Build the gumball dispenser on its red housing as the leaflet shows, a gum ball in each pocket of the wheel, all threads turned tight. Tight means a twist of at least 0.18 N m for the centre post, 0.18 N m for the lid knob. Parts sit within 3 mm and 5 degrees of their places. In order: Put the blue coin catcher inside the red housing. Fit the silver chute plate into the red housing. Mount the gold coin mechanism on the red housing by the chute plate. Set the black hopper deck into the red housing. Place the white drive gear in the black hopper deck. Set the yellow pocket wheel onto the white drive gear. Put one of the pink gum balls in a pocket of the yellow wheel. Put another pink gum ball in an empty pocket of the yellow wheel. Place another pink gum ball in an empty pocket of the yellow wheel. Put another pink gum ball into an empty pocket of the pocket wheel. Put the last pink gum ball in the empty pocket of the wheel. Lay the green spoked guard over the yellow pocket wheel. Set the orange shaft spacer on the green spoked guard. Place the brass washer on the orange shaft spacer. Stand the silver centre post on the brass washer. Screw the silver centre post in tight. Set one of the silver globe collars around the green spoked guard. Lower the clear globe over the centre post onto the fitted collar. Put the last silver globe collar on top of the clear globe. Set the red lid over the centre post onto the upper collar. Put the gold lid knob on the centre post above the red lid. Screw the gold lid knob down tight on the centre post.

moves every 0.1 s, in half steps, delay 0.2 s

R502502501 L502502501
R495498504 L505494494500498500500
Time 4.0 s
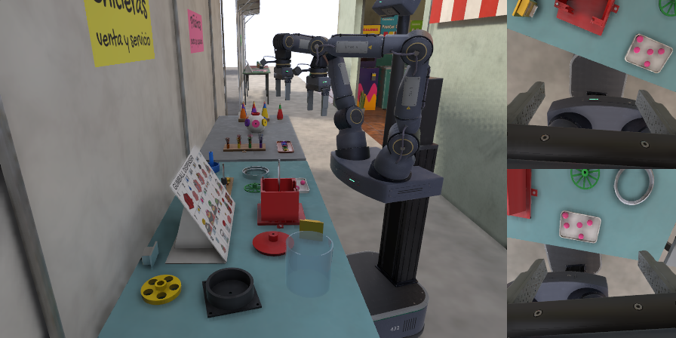C520 R530558638500600500473500596110e591509685 L557563574500600500473500596110e629507545

R486492509500502503500 L509482484500496500500
R467498521498506506500 L517474463500490500500
R447512531497508508500 L530474440500484500490
R431528539497512510500 L540478420500480500500
R421542546498514513487 L545484406500476500469
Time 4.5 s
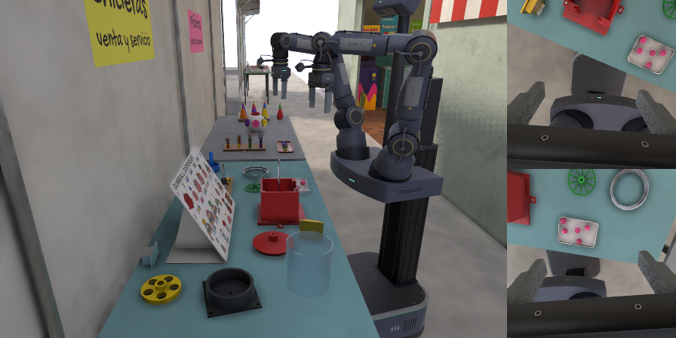C520 R523558642497600499477500597110e589510685 L560558566500600500467500594110e634507542

R416550550498516516500 L547490400500472500500
R414554549498516516468 L548494399500470500460
R414556549500518517500 L549498397498468499467
R416558550499520519460 L549502397498468499476
R418560547499520519473 L548506401498468499500
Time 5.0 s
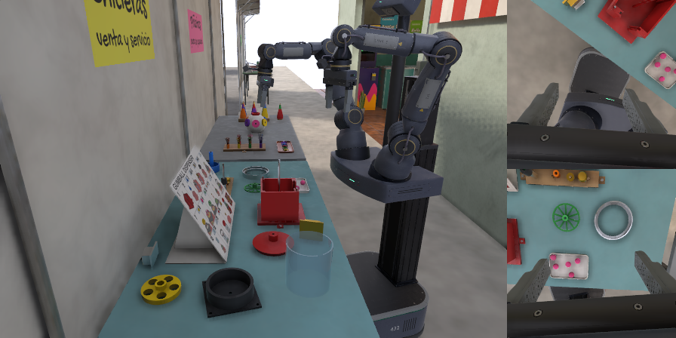C520 R501571654484599499491500600087e582512685 L572555540500600500444500583063e649509537

R420560548500520520475 L548508401500468500500
R418564547502520521500 L548510399500468500500
R421564546502520521500 L548514399497470500500
R422566544502520521500 L545522402497472500500
R425566544503520520500 L546528405498472499500
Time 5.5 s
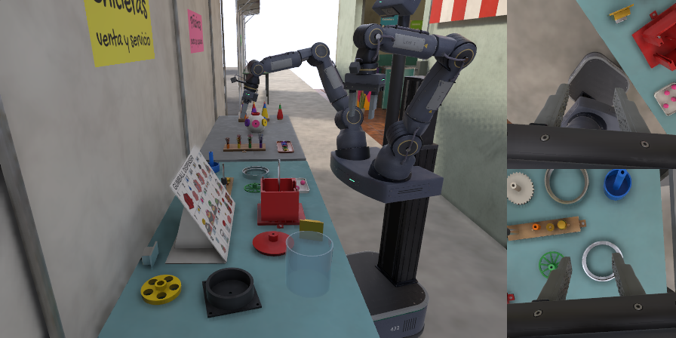C520 R479587667468595503509500600048e572516684 L584557513500600500423500563053e658511538

R425570544503520520500 L541534414500476500500
R426570542503520520497 L531540431500482500500
R427574541504520518497 L523540452498486499500
R431576539504518518500 L513536475498492499500
R434580538505518516500 L507524490499496502500
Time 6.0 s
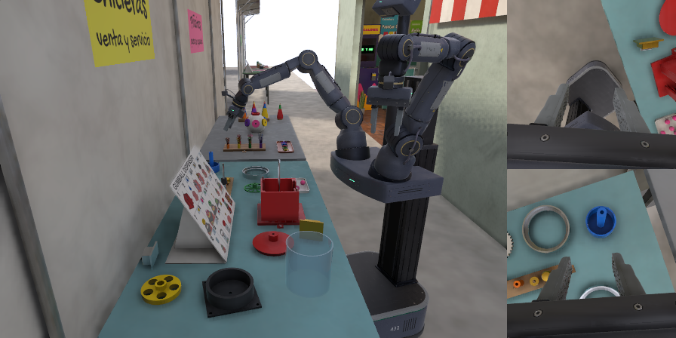C520 R460605678454588513527500596045e558525681 L593566493500600500412500547053e656510539

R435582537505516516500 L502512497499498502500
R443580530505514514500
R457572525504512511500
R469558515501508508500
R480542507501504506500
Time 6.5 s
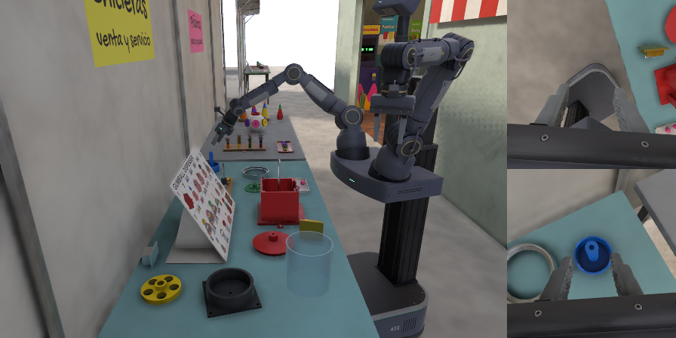C520 R444625687447581524540499592045e543540676 L594569492500600500411500545053e656510540

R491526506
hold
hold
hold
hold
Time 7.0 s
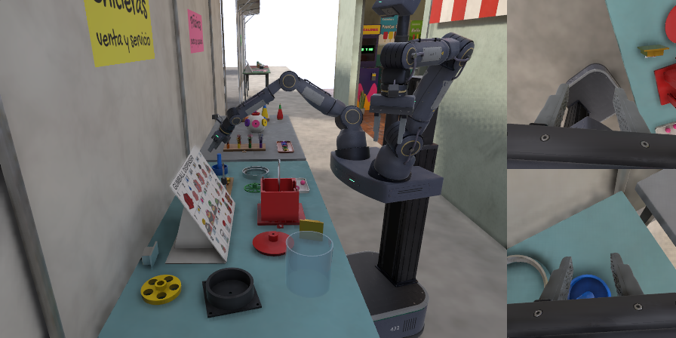C520 R441632688445580525542500591045e540544674 L594569492500600500411500545053e656510540

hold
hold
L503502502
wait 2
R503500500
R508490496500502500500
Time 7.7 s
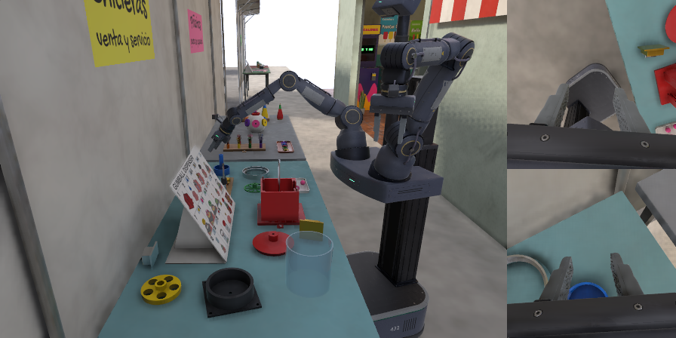C520 R441631688445580525542500591045e540544674 L594569492500600500411500545053e656510540

R514480491500506500500
R527476480500510500500e517470480 L503502500
R543482469500514500500e522462467
R553490462502516501500e525462453
R553500459500516500500e522470447
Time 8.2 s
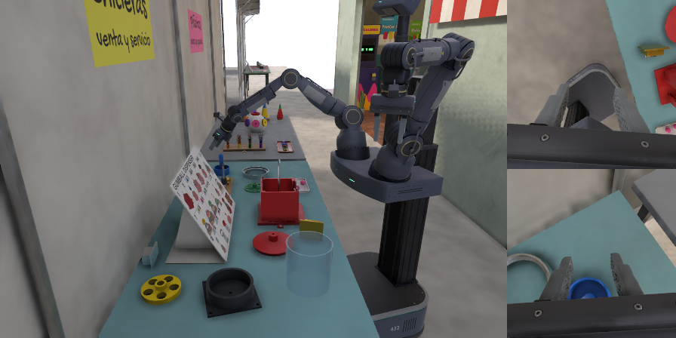C520 R445628685447580528546500589045e543538670 L594569492500600500411500545053e656510540

R542512467500514500500e513484455
R528518479500510500500
R513524492
R500522500500502500500
R498516503
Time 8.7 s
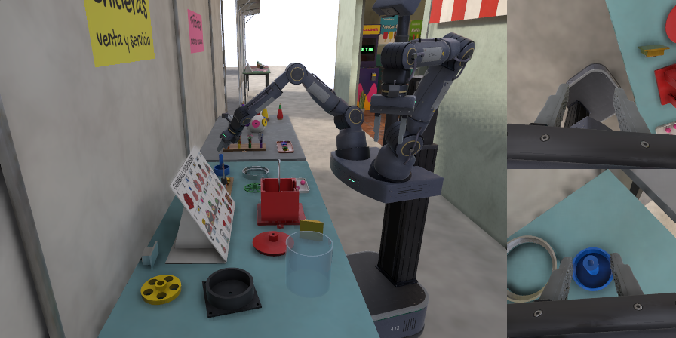C520 R456629677450580534556500583045e546535660 L594569492500600500411500545053e656510540

hold
hold
hold
R496520502
R491540506
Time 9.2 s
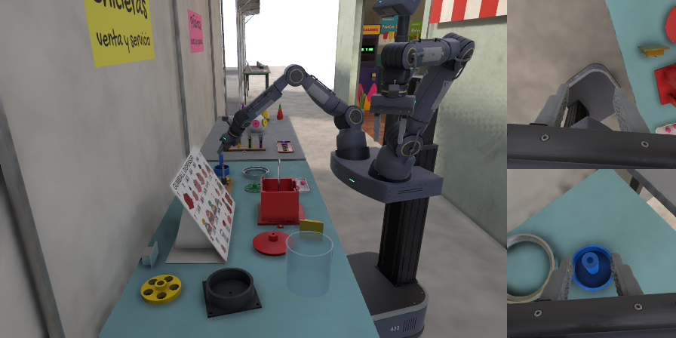C520 R455632677450580534557500582045e545536659 L594569492500600500411500545053e656510540

R488546506
R490534507
R494520505
hold
hold
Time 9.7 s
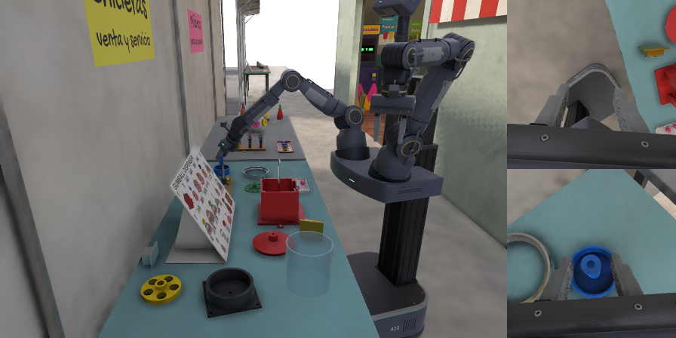C520 R452640679450580534557500582045e541542658 L594569492500600500411500545053e656510540

R503500500500500500460
R503500500500500500460
R502500501500500500460
hold
R502502501500500500460
R503502500500500500472
hold
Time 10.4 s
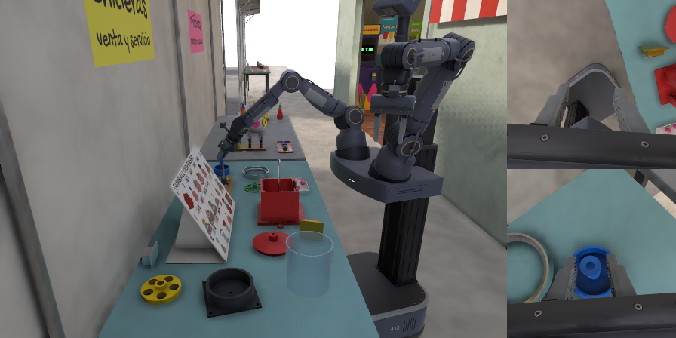C520 R452640679450580534557500582021e541542658 L594569492500600500411500545053e656510540

hold
R500502500
hold
hold
R502502501
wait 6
R500502503
hold
hold
hold
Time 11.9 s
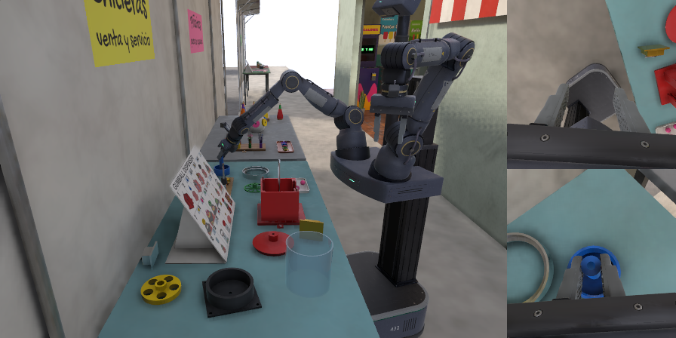C520 R452640679450580534557500582020e541542658 L594569492500600500411500545053e656510540

R501486498
R504466495
R509442484
R520430470500498500500
R530424450
R538422436500496500500
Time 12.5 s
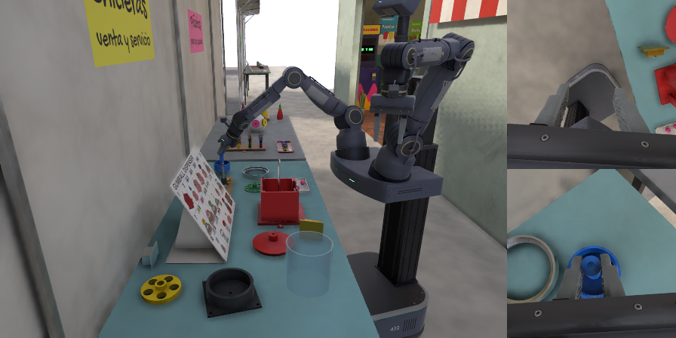C520 R454630676450580534556500583020e545536659 L594569492500600500411500545053e656510540

R543428425
R544438423500498500500
R547444420500496500500
R549446417
R550450412500496500500e542470487
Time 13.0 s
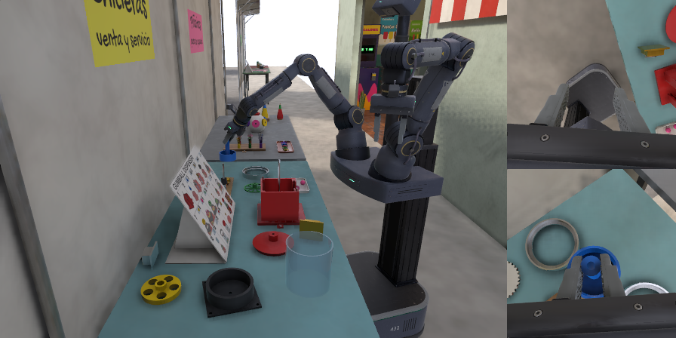C520 R465611656449580533554500584020e559523653 L594569492500600500411500545053e656510540

R549454414500496500500
R550456412500496500500
R551456411500496500500
R551460411500496500500
R551460411499496502500
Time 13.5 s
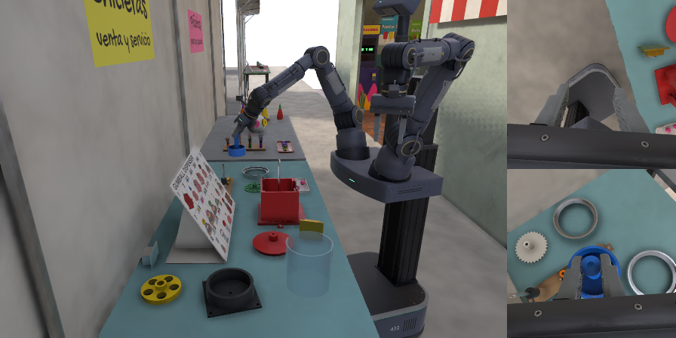C520 R478599633448580531551499586020e569516649 L594569492500600500411500545053e656510540

R551462411500496500500
R551464411500496500500
R552468409500496500500
R553468408500496500500
R552470409500496500500
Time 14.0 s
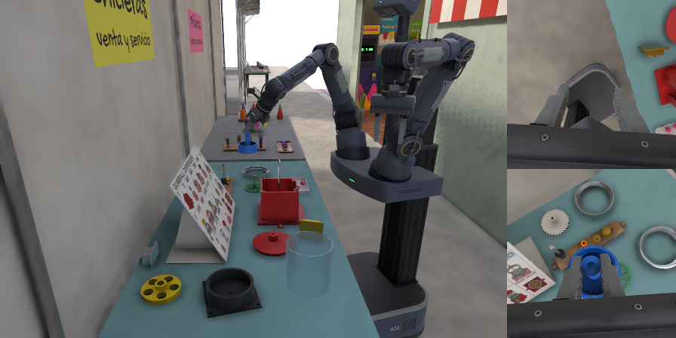C520 R492588609447580529547500588020e577514641 L594569492500600500411500545053e656510540

R553472408500496500500
R552474409500496500500
R555474406
R552476409499496502500
R553480408
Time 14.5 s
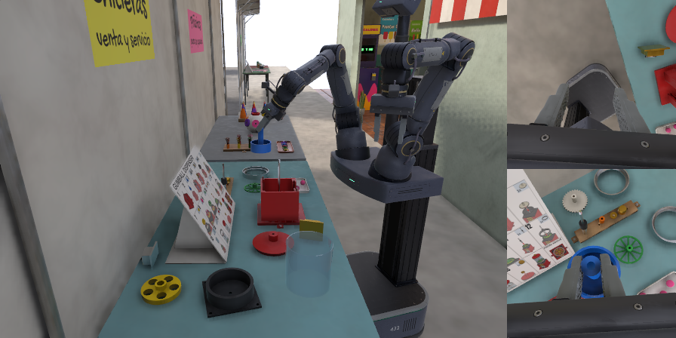C520 R505581584446580527544499590020e582516630 L594569492500600500411500545053e656510540

R551486411500496500500
R548492419
R538502436
R528512456
R515522476
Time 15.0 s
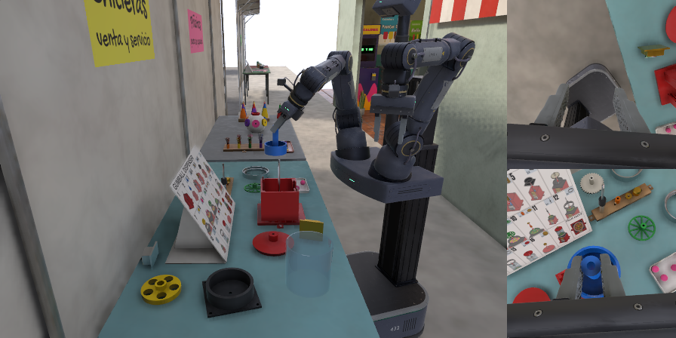C520 R518577562445580526542499591020e586523616 L594569492500600500411500545053e656510540

R505524494
R500518503500498500500
hold
hold
hold
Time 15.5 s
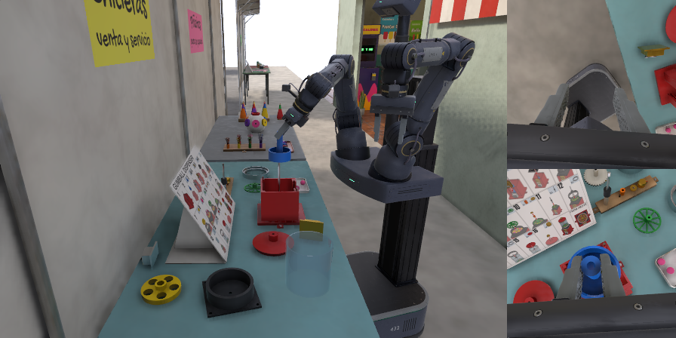C520 R520581559445579526541499591020e587525613 L594569492500600500411500545053e656510540

hold
hold
R500500503
hold
R500500503
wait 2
R500504503
R499508502
R499510502
R502510501
hold
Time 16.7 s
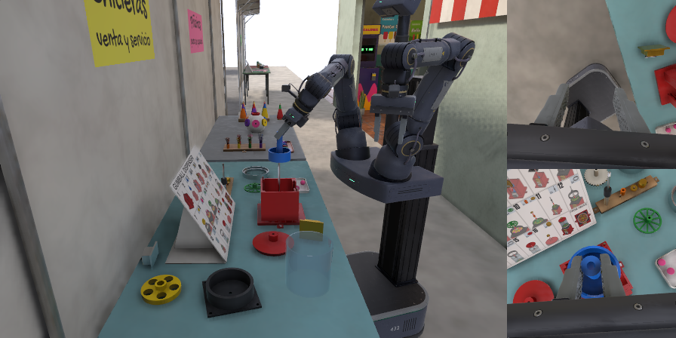C520 R519582559445580526541499591020e586525613 L594569492500600500411500545053e656510540

hold
hold
R500518503
R500538503
R500556503
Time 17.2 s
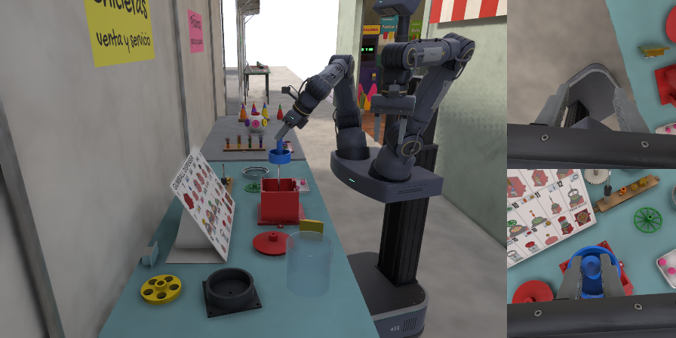C520 R520583559445580526541499591020e586525613 L594569492500600500411500545053e656510540

R502568501
R502574501
R500576503
R500578503e486520485
R500576503
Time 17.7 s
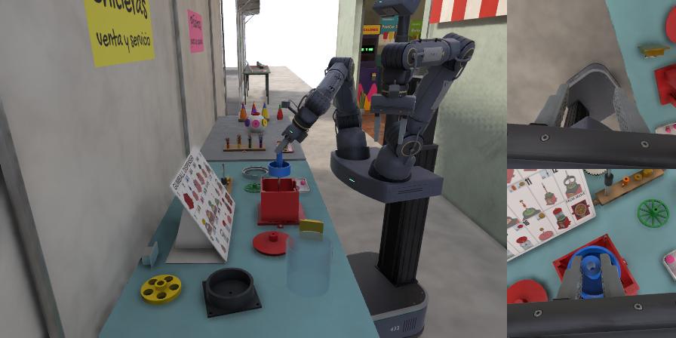C520 R520599559445579526542499591020e585529609 L594569492500600500411500545053e656510540

R502576501
R502574501
R502576501
R502574501
R500574503
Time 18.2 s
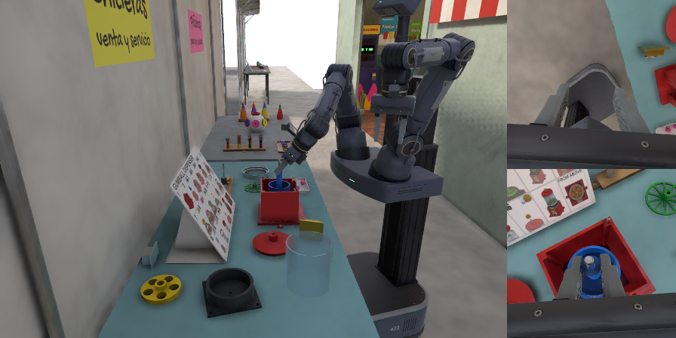C520 R519620559445579526542499591020e583536603 L594569492500600500411500545053e656510540

R500570503
R502550501
R502534501
R502516501
hold
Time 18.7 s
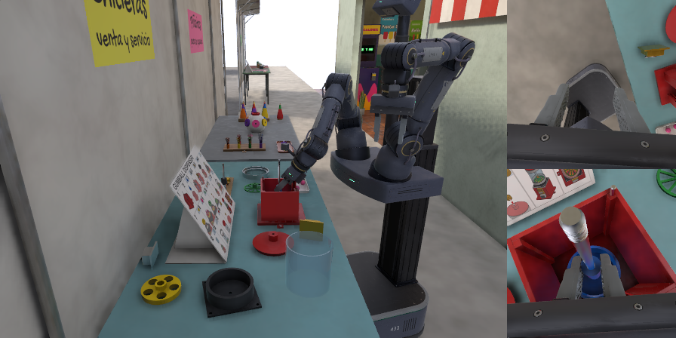C520 R520636559445579526542499591020e582543598 L594569492500600500411500545053e656510540

R502506501
hold
R502500501500500500500
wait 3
R500502503500500500512
hold
hold
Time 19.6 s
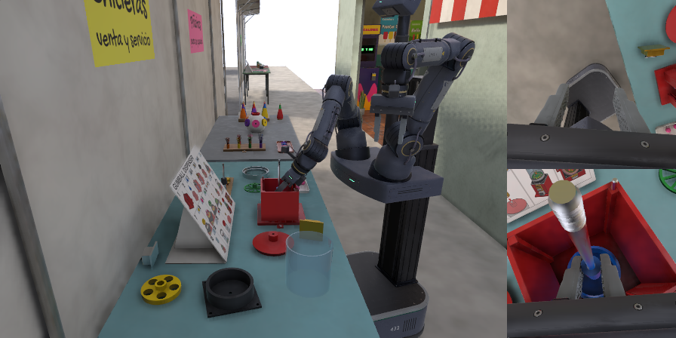C520 R519637559445579526541499591020e582543598 L594569492500600500411500545053e656510540

hold
R502500501
R510490497
R520478493
R531462488
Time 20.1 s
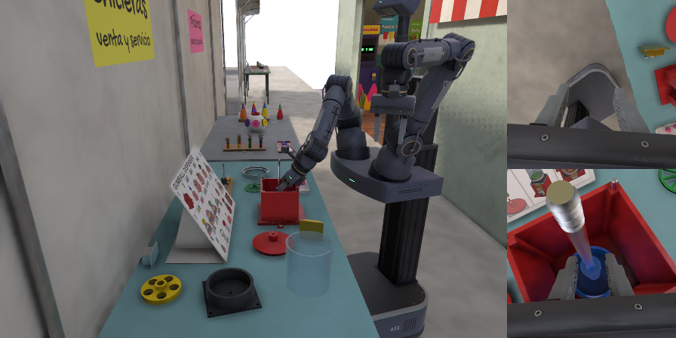C520 R520636559445579526542499591032e582543598 L594569492500600500411500545053e656510540

R540448487498500499500
R545430496496498495500
R546416512496496489500
R539414539495494486500
R525422563495494486504
